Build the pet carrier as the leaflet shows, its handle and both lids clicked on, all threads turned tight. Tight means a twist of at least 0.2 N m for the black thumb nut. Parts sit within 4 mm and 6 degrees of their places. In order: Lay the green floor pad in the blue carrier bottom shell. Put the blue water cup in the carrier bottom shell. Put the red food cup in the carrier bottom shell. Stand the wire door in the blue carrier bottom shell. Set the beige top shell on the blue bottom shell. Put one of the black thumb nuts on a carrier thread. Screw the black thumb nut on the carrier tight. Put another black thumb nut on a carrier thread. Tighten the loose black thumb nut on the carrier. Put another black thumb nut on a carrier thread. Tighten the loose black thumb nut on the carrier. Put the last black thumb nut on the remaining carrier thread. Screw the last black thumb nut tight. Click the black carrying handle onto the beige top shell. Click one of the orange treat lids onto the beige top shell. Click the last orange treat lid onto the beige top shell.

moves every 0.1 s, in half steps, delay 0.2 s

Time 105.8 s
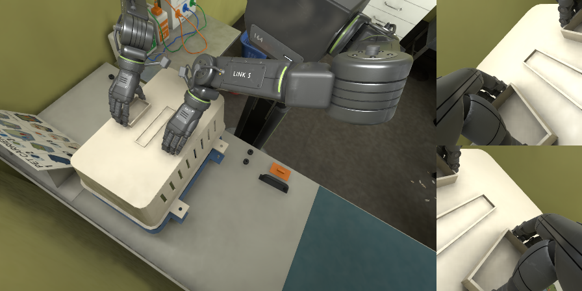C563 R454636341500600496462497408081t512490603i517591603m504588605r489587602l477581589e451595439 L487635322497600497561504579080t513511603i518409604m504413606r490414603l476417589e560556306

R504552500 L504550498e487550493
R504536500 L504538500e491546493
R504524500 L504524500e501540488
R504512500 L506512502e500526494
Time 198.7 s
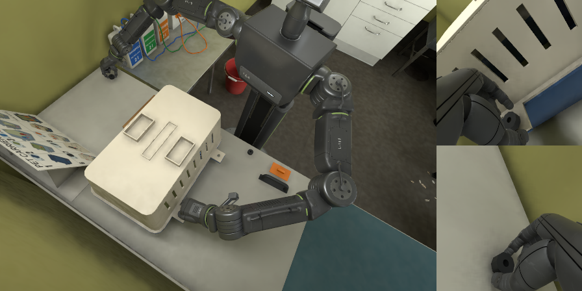C563 R387723454498600500403498475013t513520604i513555605m505536562r492534555l482533550e465632480 L499681281492600504591509460019t513483604i513439605m506464562r492466555l482468550e594634289

R504492500m500500497l501500498 L502490500
R504482498m500500497r500500498l501500498 L502474500
R505464486500496500500t502515496r500500498 L502446502e500470496
R510446467500490500500m500500497r500500498l500500498 L504412502e500456494
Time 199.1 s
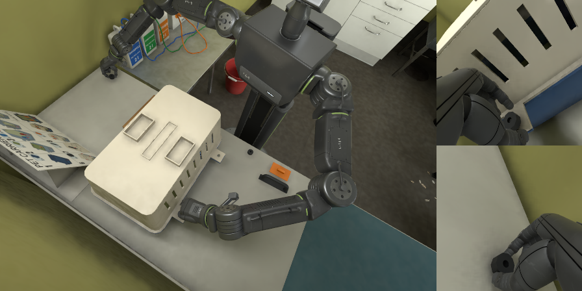C563 R387722454498600500403498475011t512521604i513554605m505537559r492534553l483533548e465632480 L499680281492600504591509460019t513483604i513439605m506464562r492466555l482468550e594634289

R514434437500478500500 L500384506e494446494
R521430404500466500500m500500497r500500498l500500498 L493364513502500502500e488440497
R526430376498456500500e500488500 L476368528502496504500e476442502
R528432360498450500500e491500489 L453386549502494506500e464448506
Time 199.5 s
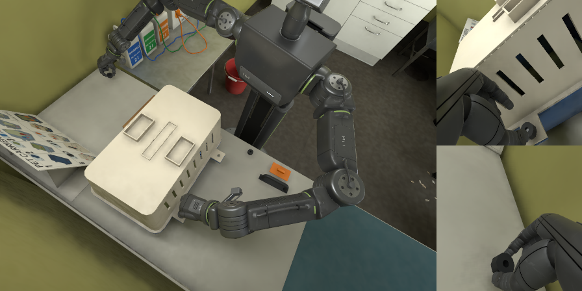C563 R389711442498600500407498462011t513522604i513554605m505537555r492533550l482533545e466627482 L498660283492600504591509460019t513483604i513439605m506464562r492466555l482468550e594625288

R530434352498448500500m500501498r500501498l500501499e484508477 L431414573503490508500e449458512
R532436347500446500500 L412440592505488510500e435470514
R532436347500446500500 L401462603505488512500e425478519
R532436347500446500500 L395474609505486514500e420478526
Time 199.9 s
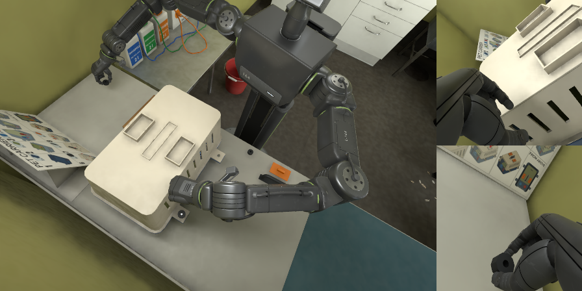C563 R393701418498600499423498437012t513522604i513554605m505538553r492534548l482534544e464628480 L486646295488599505593513466019t513483604i513439605m506464562r492466555l482468550e587617289

R532436347498446500500r500501499l500501499 L393480612503486514500
R532436347498446500500 L392482614503486514500
R530436354498448500500 L392482614503486514500
R529440362500450500500 L392484614503484516500e402476557
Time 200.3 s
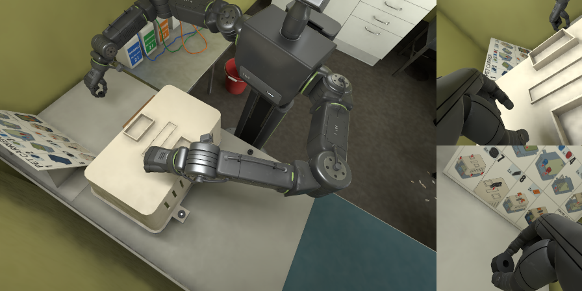C563 R397692395499600499443498418012t513522604i513554605m505538553r492535548l482535543e459633470 L470643311482598506594519472019t513483604i513439605m505464562r492466555l482468550e573614294

R526448382500458500500r499501499 L395486611503486516500
R522460410500468500500 L401488605501486516500
R516474445498480500500 L418490590501488512500
R510486471 L439492568501490510500
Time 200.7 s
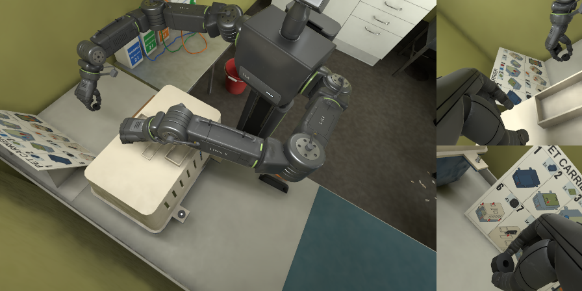C563 R401683375499600499465499406012t513522604i513554605m505538553r491536547l482535543e454637456 L451641329474596506594527481019t513483604i513439605m505464562r492466555l482468550e557610304

L463494545
hold
hold
hold
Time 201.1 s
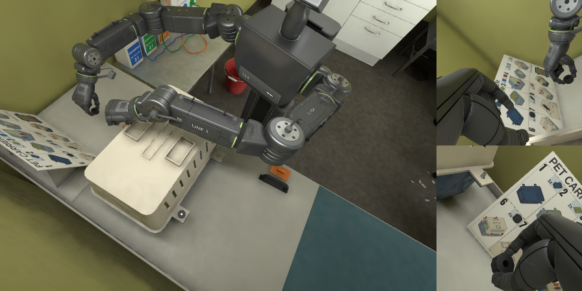C563 R402682371499600498469498405012t513522604i513554605m505538553r491536547l482535543e453637453 L442640338470595505594530485019t513483604i513439605m505464562r492466555l482468550e550609311

hold
R502498502
hold
hold
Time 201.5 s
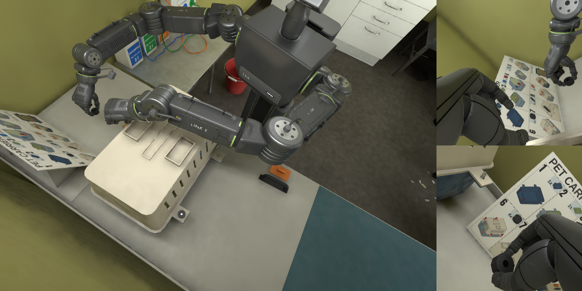C563 R401682371499600498469498405012t513522604i513554605m505538553r491536547l482535543e453637453 L442640338470595505594531485019t513483604i513439605m505464562r492466555l482468550e549609311

R504498502
R504498502 L504498500
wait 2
B500499501
B498495508
R502498502 B494486522
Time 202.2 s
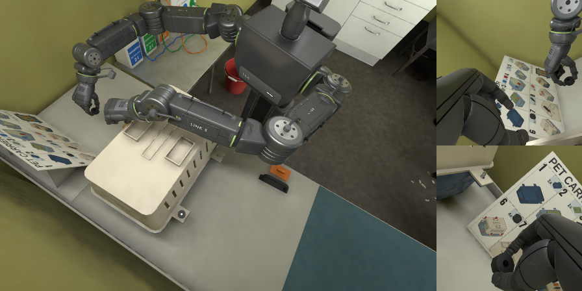C563 R401682371499600498469498405012t513522604i513554605m505538553r491536547l482535543e453637454 L442640338470595505594531485019t513483604i513439605m505464562r492466555l482468550e549609311

B490475538
R502498506500500500500 B487465551
R500498506 B485458561
B483453568
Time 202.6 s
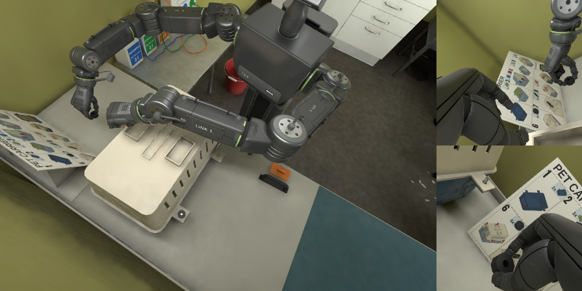C563 R402682363499600498479498402012t513522604i513554605m505538553r491536547l482535543e445637450 L446640333469595502595531494019t513483604i513439605m505464562r492466555l482468550e555609318

B483451572
B483451572
B484454568
B486460560
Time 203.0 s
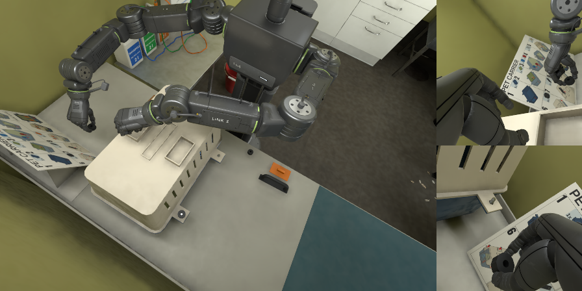C563 R405682347500600498500498400012t513522604i513554605m505538553r491536547l482535543e429637440 L454640327470595495594531514019t513483604i513439605m505464562r492466555l482468550e564609334

B489467549
B491476536
B495487521
hold
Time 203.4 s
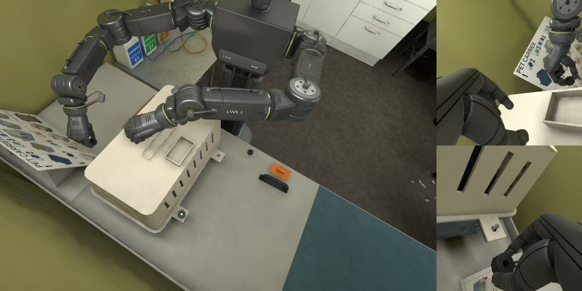C563 R409682335500600498515498401012t513522604i513554605m505538553r491536547l482535543e419637431 L460640323471595491591531528019t513483604i513439605m505464562r492466555l482468550e569609346

hold
hold
hold
hold
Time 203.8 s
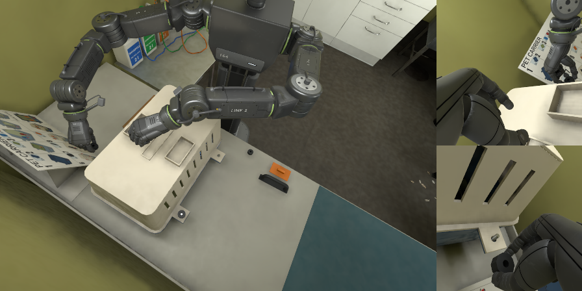C563 R410682333500600498516498401012t513522604i513554605m505538553r491536547l482535543e419637430 L462640322471595491590531529019t513483604i513439605m505464562r492466555l482468550e570609347

hold
hold
hold
R508488493500502500500 L506510500
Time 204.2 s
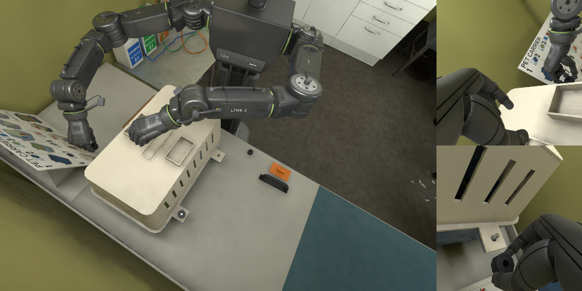C563 R410682334500600498516498401012t513522604i513554605m505538553r491536547l482535543e419637430 L461640323471595491591531529019t513483604i513439605m505464562r492466555l482468550e569609347

R513478483500506500500 L506522500
R521462462500512500500 L506540498500498500500
R530456446500518502500 L508550497
R534468440500520502500 L508554497
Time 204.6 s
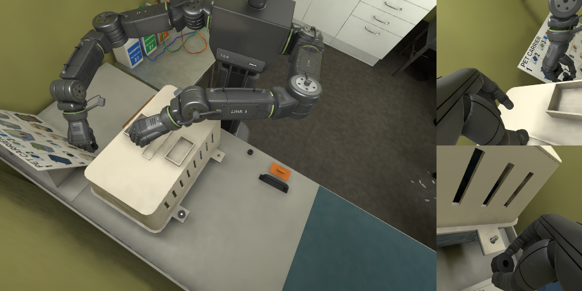C563 R411680332500600498514498401012t513522604i513554605m505538553r491536547l482535543e419636428 L462642322471595491591531529019t513483604i513439605m505464562r492466555l482468550e570611347

R532488446500518502500 L508550499
R524508464500512502500 L504538502
R515520481498508500500 L502530504
R508518493 L502520504
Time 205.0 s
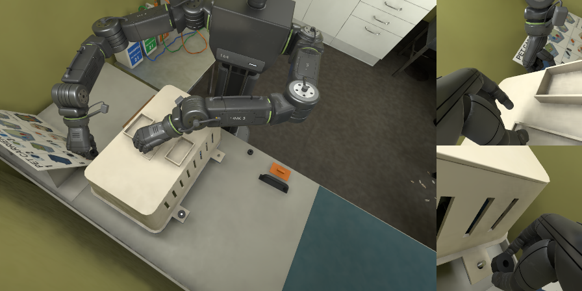C563 R416676322500600499503499400012t513522604i513554605m505538553r491536547l482535543e422636420 L462652321471595491590531530018t513483604i513439605m505464562r492466555l482468550e570615346

L500522502t500501501
hold
Lt501505502
Lt501506502
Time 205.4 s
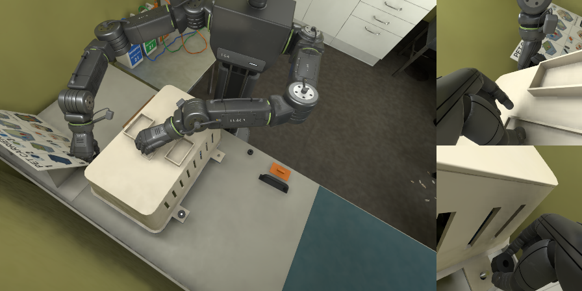C563 R417678321500600498501498400012t513522604i513554605m505538553r491536547l482535543e423638419 L463652322471595490590531530014t512478603i513439605m505464562r492466555l482468550e570616346

Lt501507502
Lt501508502
Lt501509502
hold
Lt502510502
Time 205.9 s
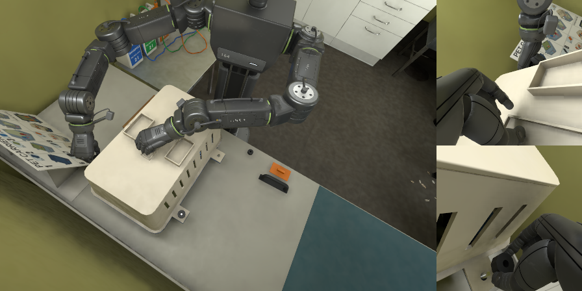C563 R417678321500600498501498400012t513522604i513554605m505538553r491536547l482535543e423638419 L463652322471595491590530530014t512478604i513439605m505464562r492466555l482468550e570616346

R496502496 Lt502511502
hold
R496502496 Lt502512502
Lt502513502
L498520500
Lt502514502
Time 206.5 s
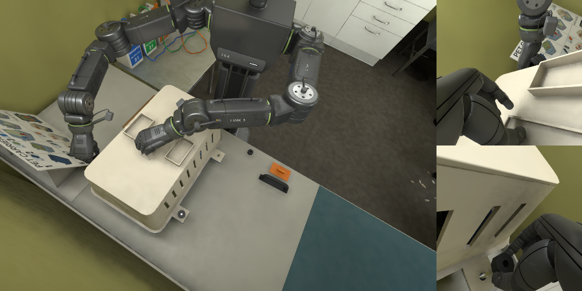C563 R416679320500600498501498400012t513522604i513554605m505538553r491536547l482535543e423638418 L463652322471595491590530530015t512479604i513439605m505464562r492466555l482468550e570616346

hold
R500502500 Lt502515502
R500510502502500502500 Lt502516502
R498520502
R498530502 Lt503517502
R498534502 Lt503518502
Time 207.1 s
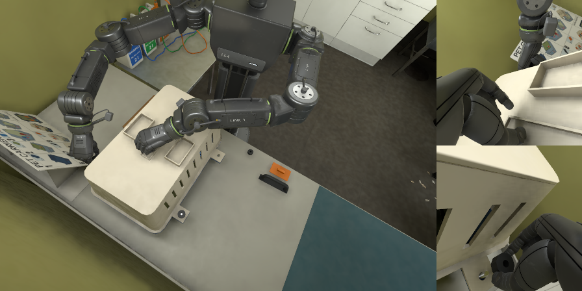C563 R416679321499600498501498400012t513522604i513554605m505538553r491536547l482535543e423638418 L463652322471595491590530530015t512479604i513439605m505464562r492466555l482468550e570616346

R500532500
R500526500 Lt503519501
R500522500t502516495i502487496
R502516500 Lt503520500
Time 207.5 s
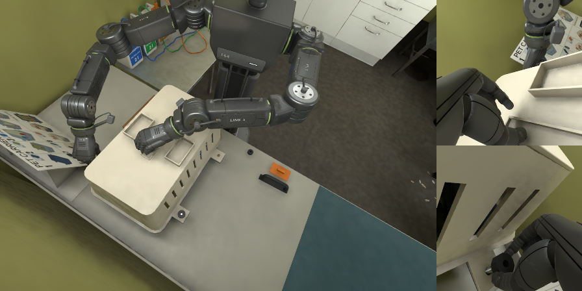C563 R416685321499600499501499400012t513522604i513554605m505538553r491536547l482535543e423640418 L463652322471595491590530530015t512479605i513439605m505464562r492466555l482468550e570616346

R502512498
R502512500502500500500 Lt504520500
Lt504521500
hold
